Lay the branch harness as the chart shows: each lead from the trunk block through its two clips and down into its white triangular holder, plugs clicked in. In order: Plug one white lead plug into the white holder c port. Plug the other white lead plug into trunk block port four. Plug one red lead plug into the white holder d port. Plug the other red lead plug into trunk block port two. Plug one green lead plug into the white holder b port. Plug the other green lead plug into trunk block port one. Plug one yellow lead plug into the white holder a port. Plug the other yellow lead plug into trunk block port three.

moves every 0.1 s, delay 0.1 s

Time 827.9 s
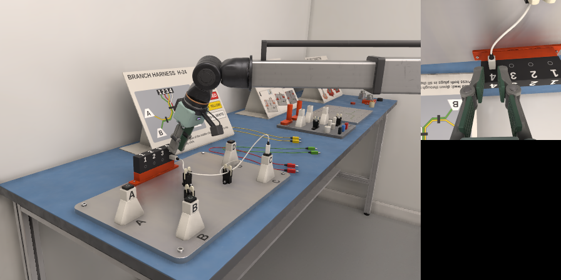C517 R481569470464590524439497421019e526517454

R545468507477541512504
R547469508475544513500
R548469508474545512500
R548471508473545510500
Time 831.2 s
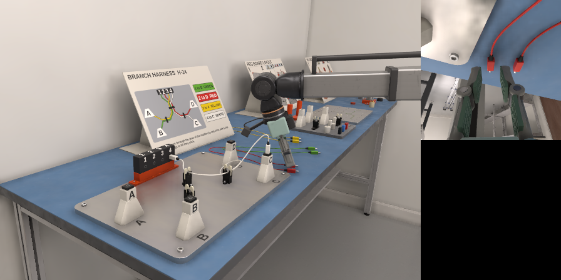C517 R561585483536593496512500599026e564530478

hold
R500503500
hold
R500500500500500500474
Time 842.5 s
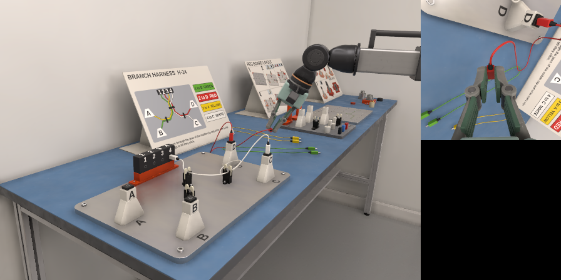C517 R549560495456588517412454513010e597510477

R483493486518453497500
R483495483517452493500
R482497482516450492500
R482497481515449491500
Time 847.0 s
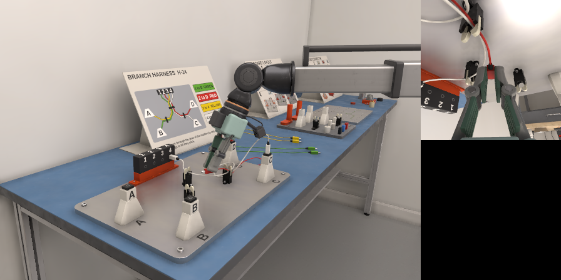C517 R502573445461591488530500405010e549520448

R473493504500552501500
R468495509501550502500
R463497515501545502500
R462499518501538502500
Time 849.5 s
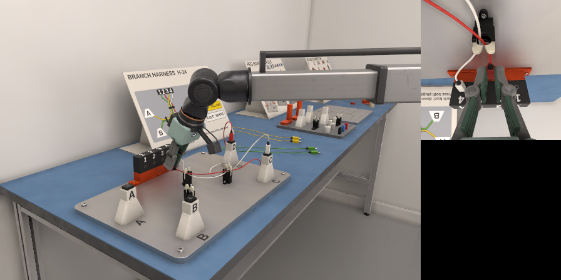C517 R477576455465590525443500418010e521523439

R485497505
R487500508
R487501509
R487501510
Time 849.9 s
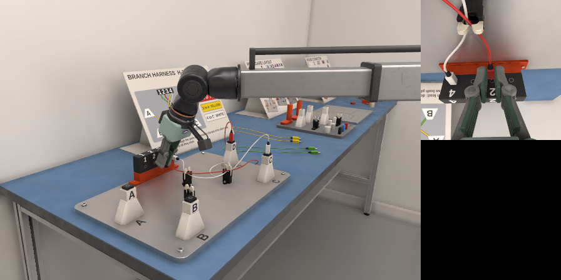C517 R472575456465591524443500418010e517522441

R487501511
R488501510
hold
R495501504
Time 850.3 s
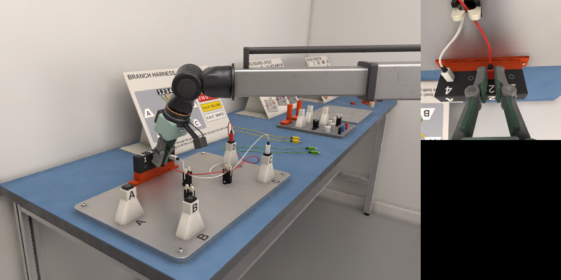C517 R470575457466591523443500418010e513522443

R500501501
R500501500
hold
R500500501
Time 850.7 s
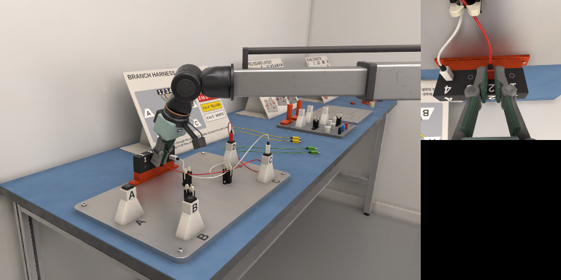C517 R470575457465591524443500418010e514523442

hold
hold
R500500502501500500510
R500500501501500500509
hold
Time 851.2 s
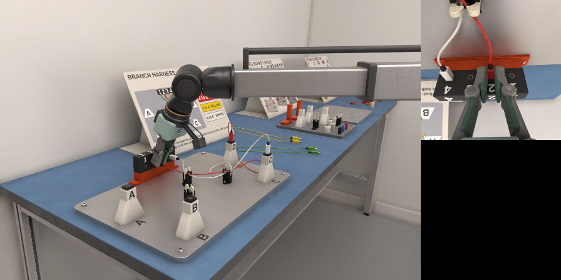C517 R469575458465591524443500418012e514522442

hold
R501494499
R503484499500501501500
R512471504497505504500
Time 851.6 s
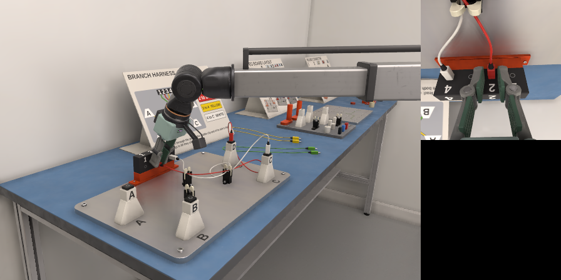C517 R470575458465591525443500418019e514521442

R526460512492514509500
R541455523485523514503
R553452531480530518500
R560454535476534520504
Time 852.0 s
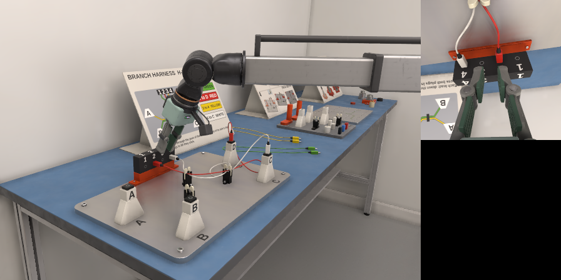C517 R478563462460589522431487428019e528511448

R563455538474536520500
R565459539474536519500
R567465540474536517500
R569473542475536514500
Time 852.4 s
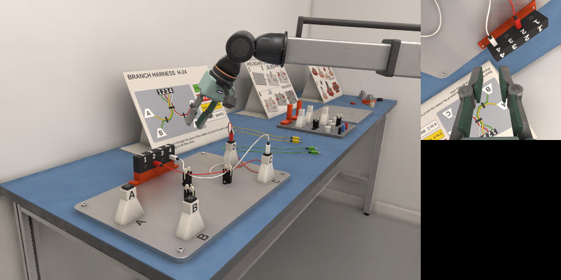C517 R497549473449584516417456466023e554501462

R572483543477536511500
R573490544479536508500
R575496545480537506500
R574502544481537502500
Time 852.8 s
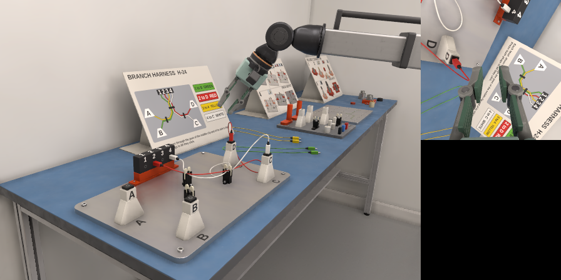C517 R517543485444582515418443506023e572499470

R573507543481537497500
R571513541481537490500
R569519540481538483500
R567524539482539476500
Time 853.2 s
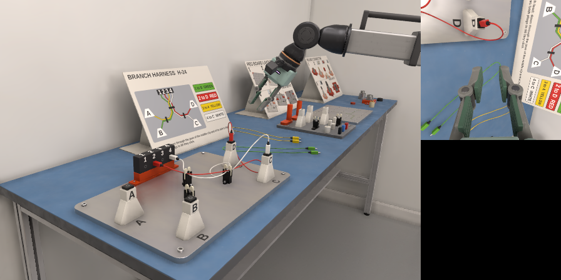C517 R540544499452586519429449549023e591498479

R565528537483539470500
R564530536485539466500
R564531536488540464500
R564530535492540462500
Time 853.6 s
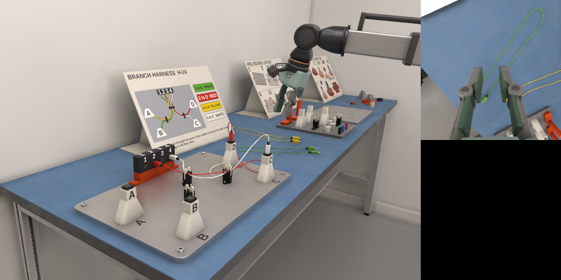C517 R563554512490599513451483586023e591501496

R563530535497539462500
R555533531499534465500
R543539524501527472500
R528541516501518480500
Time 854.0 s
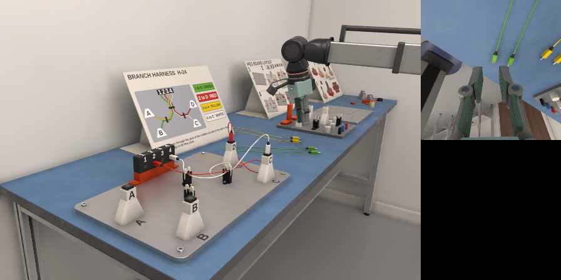C517 R580562521527596505483500599023e587508506

R515539508
R506529503
R502518501
hold
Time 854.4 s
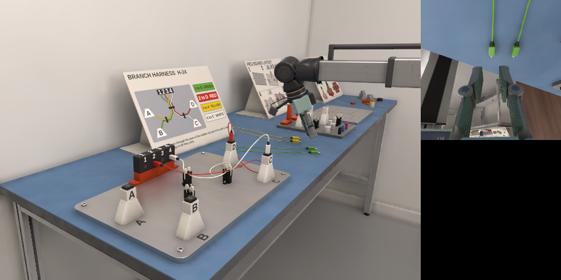C517 R587575525543590500499500600023e585522513

hold
hold
hold
R502505500500501500500
R504512501500502500500
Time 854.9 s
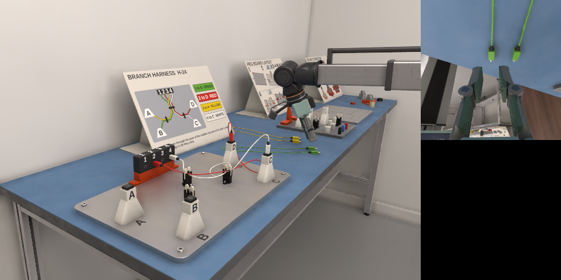C517 R588576525543590500499500600023e584524513

R507521502500504500500
R508528503500505500500
R506527502
R504523501500503500500
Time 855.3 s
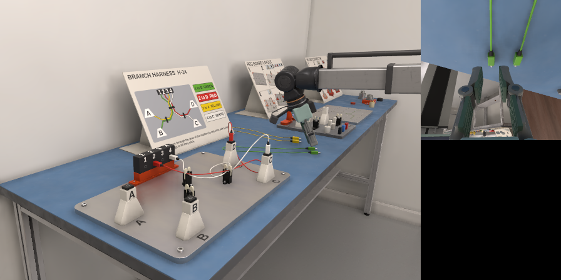C517 R589582526544590499502500600023e586528514

R502515500
hold
hold
hold
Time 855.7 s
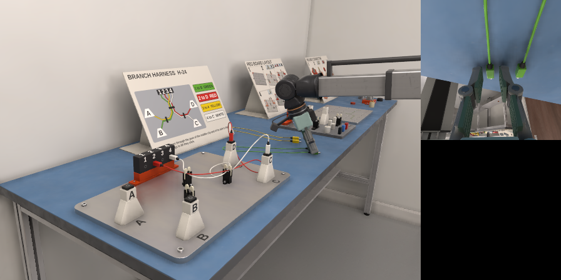C517 R590588526544590498504500600023e587533515

R500500500500500500477
hold
hold
hold
hold
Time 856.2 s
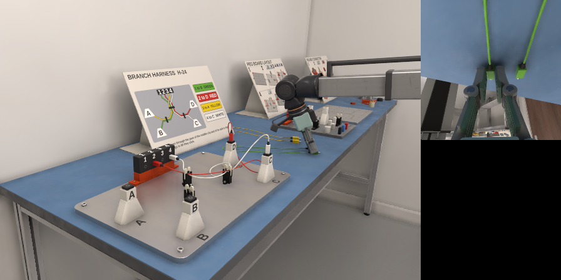C517 R590588526544590498504500600010e587533515

hold
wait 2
R500490500
R498479498501500502500
R488467491502498509500
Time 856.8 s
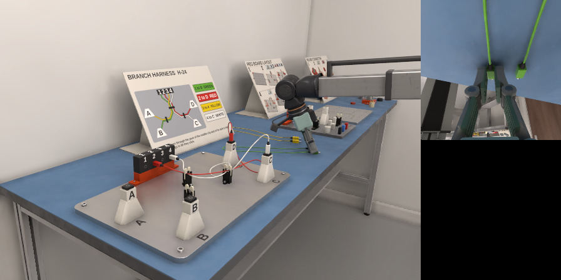C517 R590587526544590498504500600010e587533515

R475460481504496519500
R460459470507494531500
R448459462509492540500
R441460456511491545500
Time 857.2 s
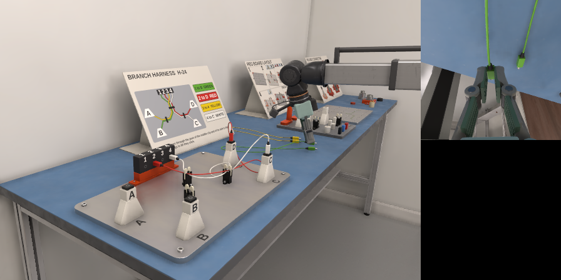C517 R582575520524597504501496600010e592517504

R438460453512491548500
R437460452512491548500
R438461451512491546500
R439465448510490540500
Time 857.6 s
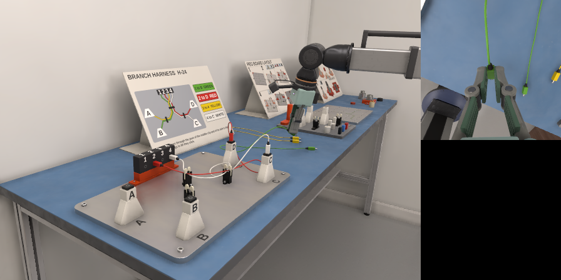C517 R563563506474595516496482598010e601509484

R441470444509490533500
R443477440506491524500
R446483436503491517500
R447489433501491510500
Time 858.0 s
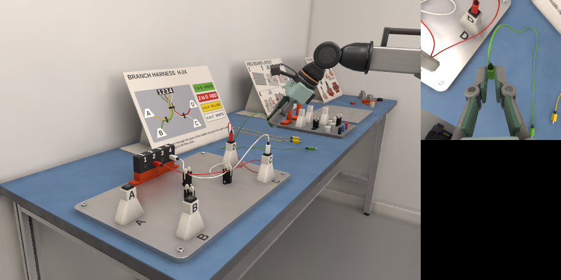C517 R547554491445581520495472596010e602509472

R448493431499491505500
R449494431499491502500
R450495430498490501500
R450495430498490500500
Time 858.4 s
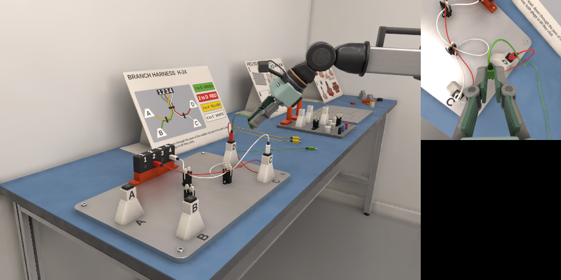C517 R529551468436576514487471595010e588508453

R450495430498490500500
R450495430499491500500
R451495430498491501500
R453496429497492503500
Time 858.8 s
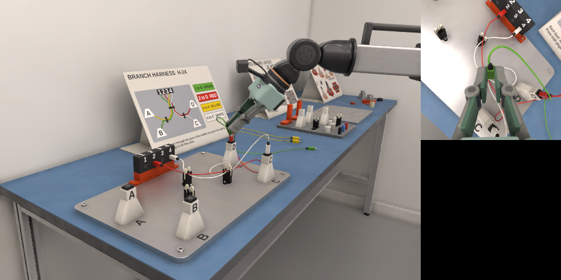C517 R515549448435576507479473594010e577507442

R457498428495493506500
R465501425490495511500
R474504423484496516500
R484509421477498521500
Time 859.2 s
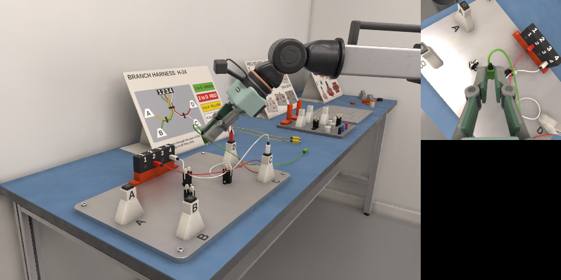C517 R501548426431573499473475593010e565508427

R492513424473499524500
R498520439476500521500
R501526459482500515500
R501527478
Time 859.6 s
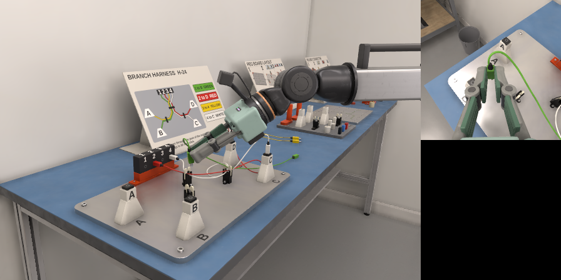C517 R497553400416551481475495597010e570525413

R501524491495500504500
R501516497
hold
hold
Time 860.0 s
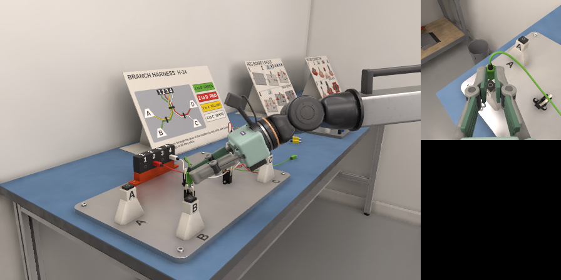C517 R497560397414545478475500597010e571531412

hold
hold
R500506500
R501511500
R501515500
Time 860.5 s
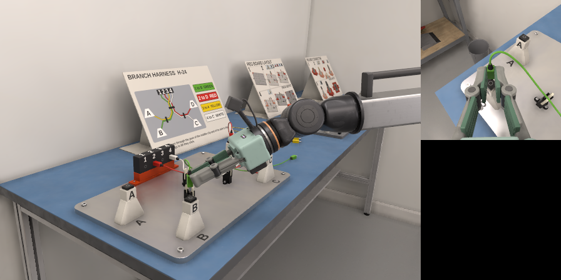C517 R497561397413545478475500597010e571533412

R501517500
R501517500
R500517500
R500516500
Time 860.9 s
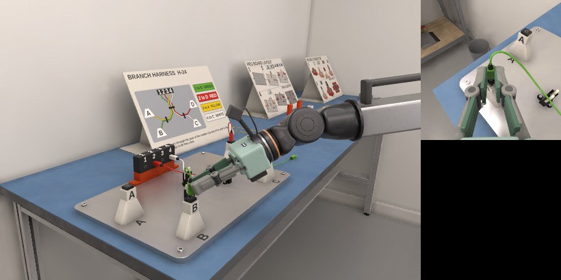C517 R497565396413544477475500597010e571536412

hold
R500506500
R500501500
R500500500
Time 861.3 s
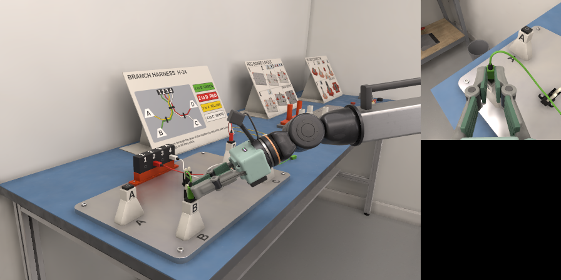C517 R497567396412543478475500597010e571538412

hold
R500500501
hold
hold
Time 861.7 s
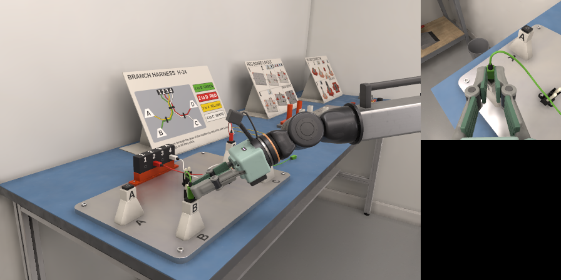C517 R497566396413544478475500597010e571538412

R500500501500500500512
hold
hold
R500500500
R504497501
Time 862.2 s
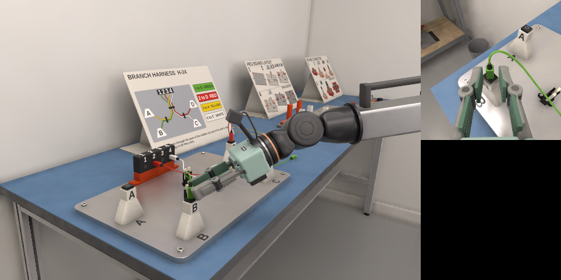C517 R497567397413544478475500597022e571537412

R512491503
R522481512504499497500
R531472525511498493500
R536466541520496488500
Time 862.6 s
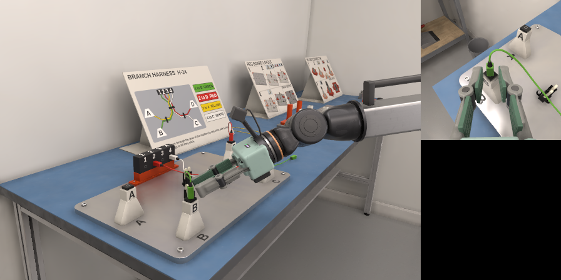C517 R500564397414545478475499597022e574535413

R539464554527494483500
R539464563531492480500
R539465568532491478500
R540469571529491479500
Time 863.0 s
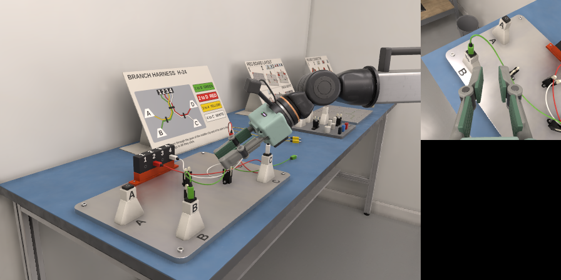C517 R513552414425565488466477591022e581513424

R540473572525491481500
R541480573520493485500
R541487574516495490500
R542494575513498492500
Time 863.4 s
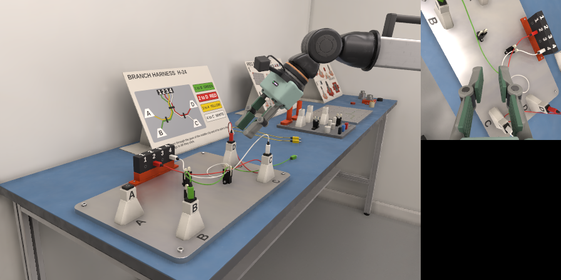C517 R524545434438578500453463580022e584502433

R542500575511499493500
R542506575511500490500
R542512574511500485500
R542519573512500478500
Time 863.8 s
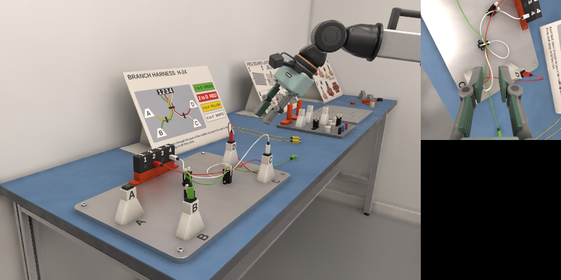C517 R537544457445583509448457574022e593499449

R542526572512500470500
R542531571512501464500
R541534570511501459500
R541536569511501457500
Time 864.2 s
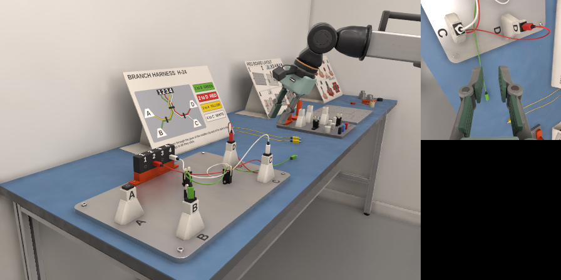C517 R551550480469593520437464569022e592500463

R541537567509501456500
R536539559507500460500
R528544545505500469500
R517544529503500479500
